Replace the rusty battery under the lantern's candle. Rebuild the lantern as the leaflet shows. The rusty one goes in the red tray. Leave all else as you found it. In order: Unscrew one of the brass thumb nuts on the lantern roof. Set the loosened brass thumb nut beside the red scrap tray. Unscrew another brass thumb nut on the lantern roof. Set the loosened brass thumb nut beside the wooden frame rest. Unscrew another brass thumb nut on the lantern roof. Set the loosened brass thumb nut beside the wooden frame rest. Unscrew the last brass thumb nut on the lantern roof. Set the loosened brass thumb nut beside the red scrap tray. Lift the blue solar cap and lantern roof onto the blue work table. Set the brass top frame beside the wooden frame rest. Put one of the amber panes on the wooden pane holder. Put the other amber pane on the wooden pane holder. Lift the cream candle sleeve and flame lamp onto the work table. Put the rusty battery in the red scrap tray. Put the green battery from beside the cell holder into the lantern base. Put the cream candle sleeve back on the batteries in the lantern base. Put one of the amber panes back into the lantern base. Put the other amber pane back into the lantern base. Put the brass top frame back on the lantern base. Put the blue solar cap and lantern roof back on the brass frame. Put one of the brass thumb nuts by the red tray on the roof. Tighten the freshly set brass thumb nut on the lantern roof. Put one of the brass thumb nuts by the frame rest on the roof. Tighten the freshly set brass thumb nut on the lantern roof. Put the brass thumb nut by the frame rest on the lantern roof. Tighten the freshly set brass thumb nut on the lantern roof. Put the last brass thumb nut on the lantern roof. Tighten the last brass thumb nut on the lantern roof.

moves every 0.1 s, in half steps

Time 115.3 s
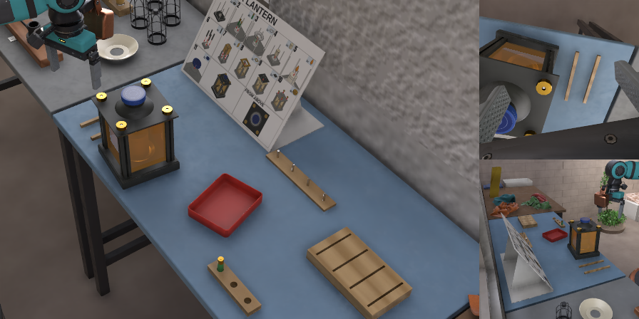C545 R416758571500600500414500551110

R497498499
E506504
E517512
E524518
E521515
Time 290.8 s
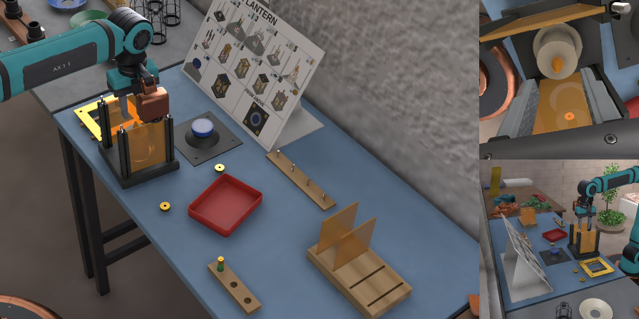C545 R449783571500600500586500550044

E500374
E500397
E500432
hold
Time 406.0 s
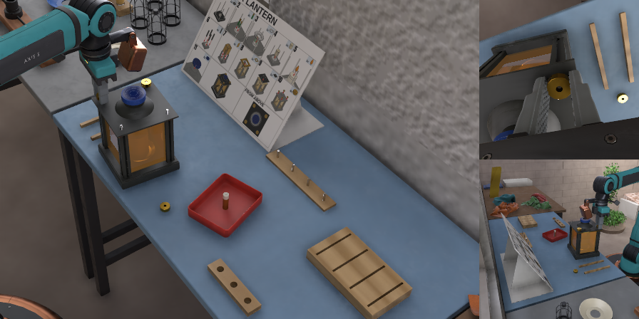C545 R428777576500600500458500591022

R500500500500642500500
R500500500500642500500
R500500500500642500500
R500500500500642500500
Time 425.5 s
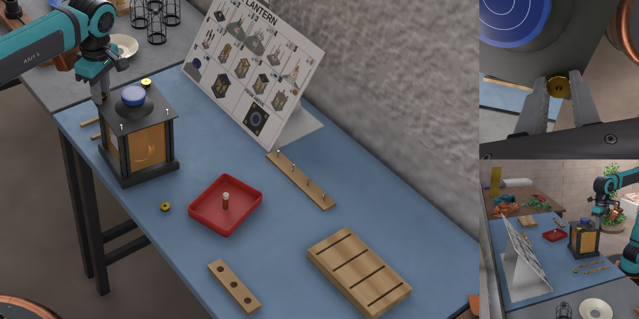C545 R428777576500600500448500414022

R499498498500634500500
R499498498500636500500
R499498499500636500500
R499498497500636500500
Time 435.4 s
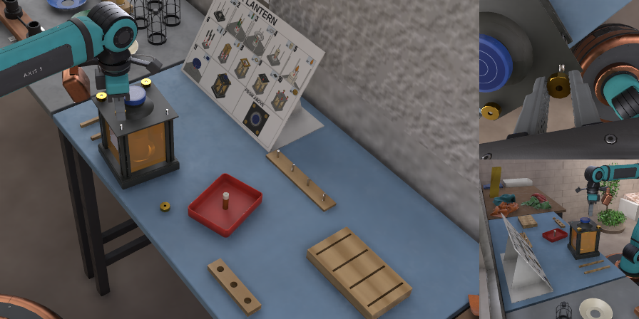C545 R443769551500600500519500402022

hold
hold
hold
R498500498
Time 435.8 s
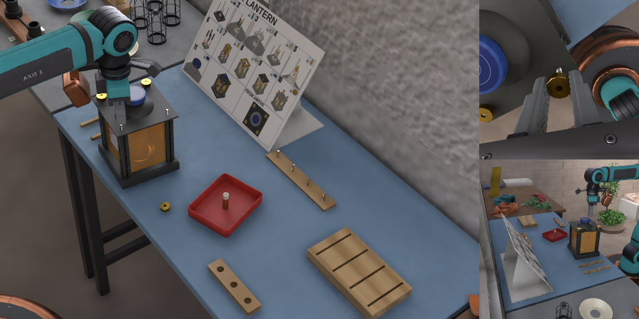C545 R443770551500600500521500402022

R498510498
R498524498
R498530500
R498528500
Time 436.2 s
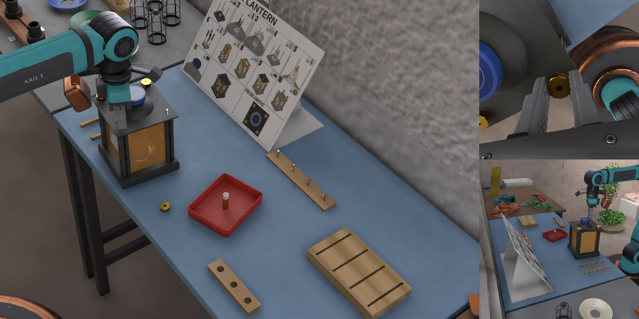C545 R443774551500600500521500402022

R498522500
R498516498500508500500
R498508498500546500500
R498502498500590500500
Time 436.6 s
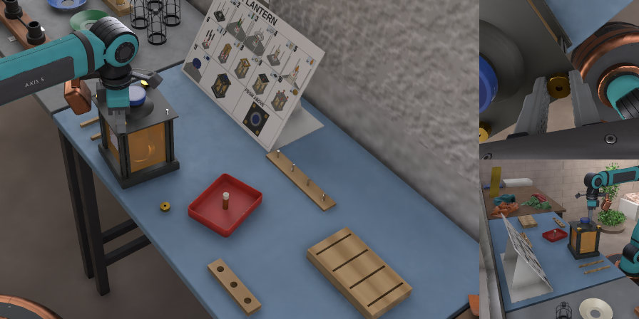C545 R443777551500600500509500400022

R500500498500624500500
R500500498500638500500
R500500498500642500500
R499500498500642500500
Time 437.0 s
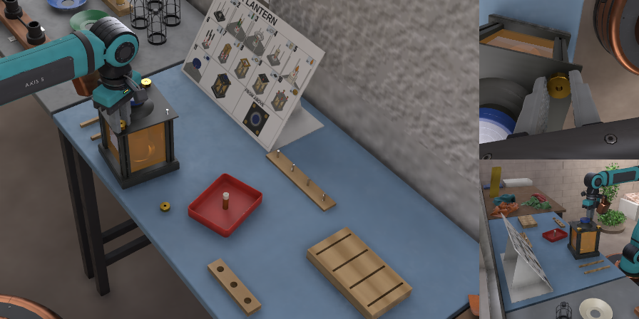C545 R443777551500600500437500423022

R499500498500642500500
R500500500500642500500
R500500500500644500500
R500500500500644500500
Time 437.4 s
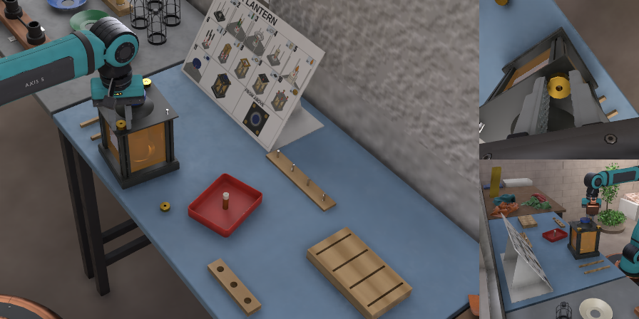C545 R443777551500600500400500493022

R500500500500644500500
R500500500500642500500
R500500500500642500500
R500500500500642500500
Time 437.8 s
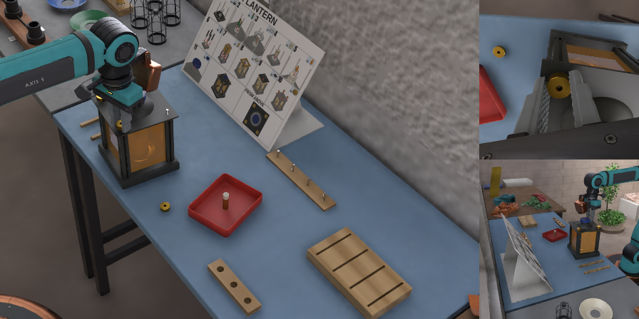C545 R443777551500600500427500568022

R500500500500644500500
R501500498500644500500
R501500498500644500500
R501500498500644500500
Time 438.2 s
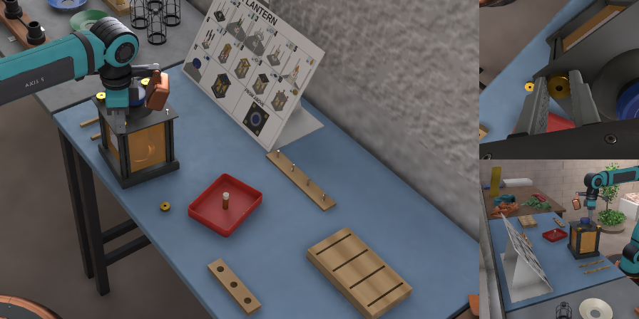C545 R443777551500600500500500600022

R500500498500644500500
R500500498500642500500
R499500498500642500500
R499500498500642500500
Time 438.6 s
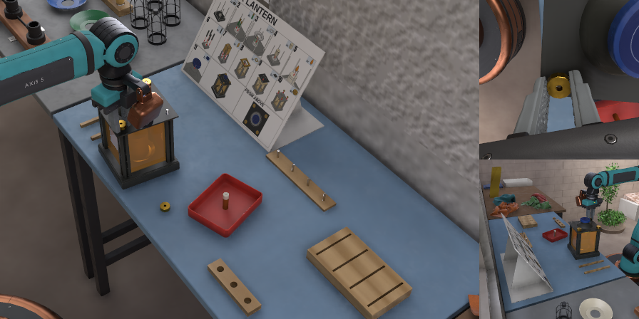C545 R443777551500600500573500569022

R500500497500644500500
R501500498500644500500
R501500498500644500500
R500500498500636500500
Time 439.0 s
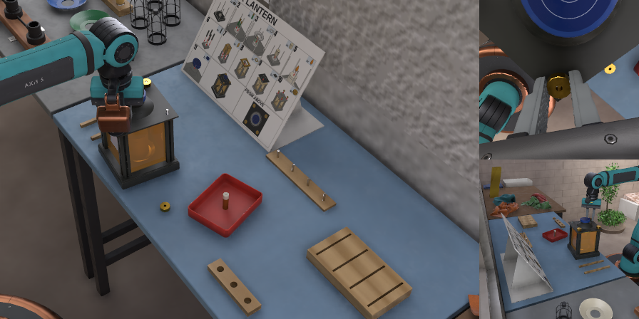C545 R443777551500600500600500494022

R500500498500598500500
R500500498500554500500
hold
hold
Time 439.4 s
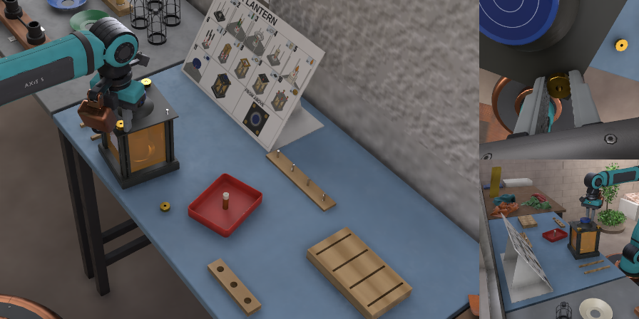C545 R443777551500600500592500462022

hold
hold
R499500498500500500512
hold
hold
